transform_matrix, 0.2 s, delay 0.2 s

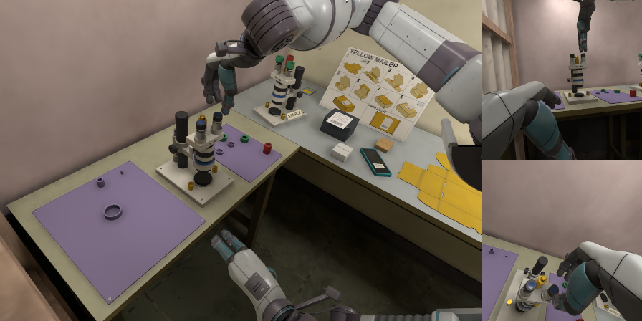R 659 -204 285, 1 -1 -100, 82 -57 1, 39, tips 21 29 153, 34 88 155, 9 88 154. L 459 18 30, 32 -60 -73, -89 9 -46, 119, tips 21 14 152, 30 -130 154, 6 -130 154. Base. Camera 402 366 636, 22 -72 -65, -91 -39 13
right matrix: 0.568 0.823 0.008 0.659 0.823 -0.568 -0.009 -0.204 -0.002 0.012 -1.000 0.285; gripper: 0.039; thumb: 0.021 0.029 0.153; index: 0.034 0.088 0.155; middle: 0.009 0.088 0.154
left matrix: -0.338 -0.886 0.318 0.459 -0.796 0.088 -0.599 0.018 0.503 -0.456 -0.735 0.030; gripper: 0.119; thumb: 0.021 0.014 0.152; index: 0.030 -0.130 0.154; middle: 0.006 -0.130 0.154
base: 0.000 0.000 0.000

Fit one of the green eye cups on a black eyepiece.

right matrix: 0.503 0.864 0.008 0.658 0.864 -0.503 -0.009 -0.260 -0.004 0.012 -1.000 0.251; gripper: 0.050; thumb: 0.021 0.023 0.153; index: 0.034 0.093 0.155; middle: 0.009 0.093 0.154
left matrix: -0.338 -0.885 0.319 0.458 -0.796 0.088 -0.599 0.018 0.502 -0.456 -0.735 0.031; thumb: 0.021 0.013 0.152
